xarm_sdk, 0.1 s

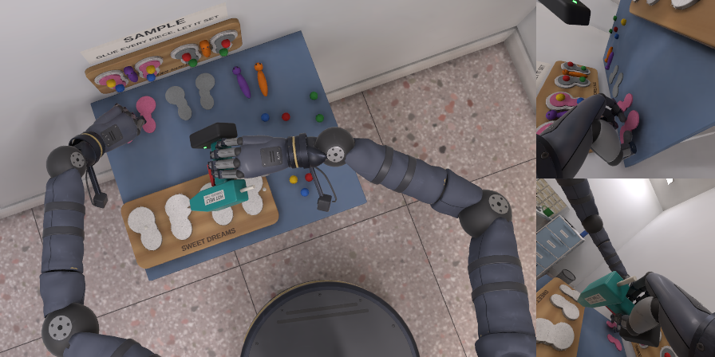R 522 200 944, 14 70 -70, -15 71 69, 22, tips 16 26 125, 20 64 125, 4 63 125, -13 61 122, -28 60 109. L 675 418 793, 48 15 -87, -30 96 0, 9, tips 18 -29 107, 18 -63 109, 6 -43 70, -10 -40 62, -21 -40 55. Base. Camera 318 136 2164, 14 -2 -99, -13 -99 0
right.set_servo_cartesian([522.4, 200.1, 944.4, 135.4, 11.5, -179.5])
right.set_gripper_position(195)
right.move_thumb(15.8, 26.4, 124.5)
right.move_index(19.9, 63.9, 125.3)
right.move_middle(4.4, 62.9, 125.1)
right.move_ring(-12.5, 61.2, 121.6)
right.move_little(-27.6, 59.9, 108.7)
left.set_servo_cartesian([675.2, 418.1, 793.3, 179.8, 30.1, -162.8])
left.set_gripper_position(77)
left.move_thumb(18.3, -29.4, 106.6)
left.move_index(17.8, -62.8, 108.6)
left.move_middle(6.5, -43.5, 69.6)
left.move_ring(-9.7, -40.2, 61.7)
left.move_little(-20.8, -39.7, 55.5)
base.move(0.0, 0.0, 0.0)

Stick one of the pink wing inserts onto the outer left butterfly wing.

right.set_servo_cartesian([521.9, 199.7, 945.9, 135.3, 11.7, -179.5])
right.set_gripper_position(61)
right.move_thumb(14.3, 60.3, 111.5)
right.move_index(19.9, 47.9, 119.4)
right.move_middle(4.4, 54.6, 121.0)
right.move_ring(-12.3, 57.2, 119.8)
right.move_little(-26.3, 58.5, 108.0)
left.set_servo_cartesian([656.7, 414.6, 811.0, 179.9, 30.0, -162.8])
left.set_gripper_position(0)
left.move_thumb(17.3, -32.4, 104.5)
left.move_index(18.9, -56.8, 106.0)
left.move_middle(6.5, -43.5, 66.6)
left.move_ring(-9.8, -40.2, 58.7)
left.move_little(-20.9, -39.7, 53.5)
